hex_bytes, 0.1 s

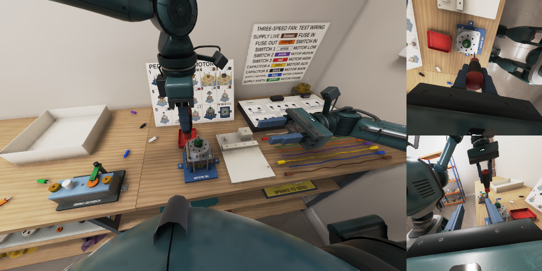R 163 232 247, -99 0 -16, -16 0 99, 48. L -46 218 271, 0 100 0, 10 0 -99, 29. Base. Head -10 45. Camera 472, 0 71 71, 100 0 0

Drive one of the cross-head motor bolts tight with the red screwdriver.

8008008008008008008F68028048068067FDA64FFA800800800800800
